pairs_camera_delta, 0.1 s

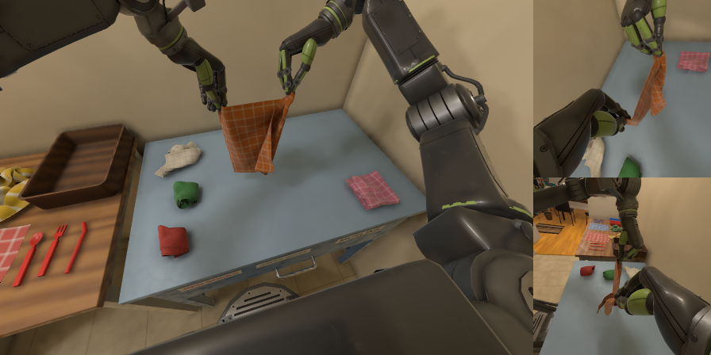R 58 -208 431, -13 89 43, -99 -16 4, 0, tips 15 47 123, 22 53 126, 3 47 125, -13 47 122, -28 49 109. L -115 -169 439, 11 82 57, -47 55 -70, 0, tips 15 -53 122, 24 -55 127, 5 -40 121, -12 -47 122, -28 -49 110. Base. Head -15 52. Camera 1374, 0 -61 -79

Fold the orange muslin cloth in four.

R: position x=+0 y=+2 z=+1 rotation rx=-0.6 ry=+0.7 rz=+0.1 thumb thumb_x=+6 thumb_y=+39 thumb_z=-26 index index_x=-3 index_y=-27 index_z=-14 middle middle_x=+2 middle_y=-12 middle_z=-7 ring ring_x=+0 ring_y=+0 ring_z=+0 little little_x=+0 little_y=+0 little_z=+0 | L: position x=+0 y=-1 z=-3 rotation rx=-0.1 ry=+2.5 rz=+5.7 thumb thumb_x=+6 thumb_y=-33 thumb_z=-22 index index_x=-6 index_y=+31 index_z=-15 middle middle_x=+1 middle_y=+5 middle_z=-3 ring ring_x=+0 ring_y=+0 ring_z=+0 little little_x=+0 little_y=-1 little_z=+0 | base forward=+0 left=+0 turn_left=+0.0 | head pan=-0.1 tilt=+0.0
